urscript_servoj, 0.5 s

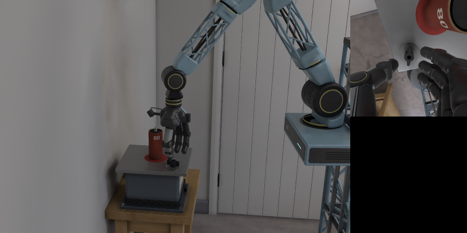R joints -8 27 2 116 -1 38 122, 630 90 246, -1 0 -100, -38 -93 0, 40, tips 0 -33 176, 30 30 178, 0 30 178, -30 31 178. Torso joints 495. Camera 627 1778 952, 0 -95 -32, -100 0 1
servoj([-0.1334, 0.4669, 0.0273, 2.0182, -0.0201, 0.6643, 2.1314])
rq_move(188)
set_thumb([0.000, -0.033, 0.176])
set_index([0.030, 0.030, 0.178])
set_middle([0.000, 0.030, 0.178])
set_ring([-0.030, 0.031, 0.178])
set_torso([0.495])

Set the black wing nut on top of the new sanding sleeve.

servoj([-0.1344, 0.5069, 0.0220, 2.0266, -0.0179, 0.6134, 2.1262])
rq_move(189)
set_thumb([0.000, -0.032, 0.175])
